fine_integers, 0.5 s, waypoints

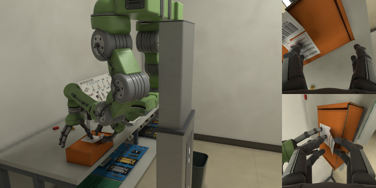R 276 5 105, 78 13 -62, -61 -10 -79, 25, tips 19 -20 146, 18 21 147, -18 20 147, -18 -19 147. L 390 65 85, 2 3 -100, 50 86 4, 126, tips 18 74 147, 18 -78 145, -18 -80 144, -18 74 147. Base. Camera -317 909 596, 36 -90 -25, -93 -37 -2
27576,503,10451,-17885,15210,-7414,2476,1857,-1991,14633,1842,2085,14692,-1842,2035,14681,-1842,-1941,14656,38997,6472,8522,8117,30200,581,12610,1810,7442,14672,1842,-7792,14507,-1842,-7978,14420,-1842,7435,14658,0,0,0

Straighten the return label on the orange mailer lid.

27246,538,10576,-18332,15722,-7024,2182,1858,-1970,14577,1842,1841,14492,-1842,2088,14686,-1842,-1945,14621,39721,6771,7415,7887,30206,1066,12134,1816,7455,14681,1842,-6447,14978,-1842,-5978,15116,-1842,7427,14665,-9,-2,0
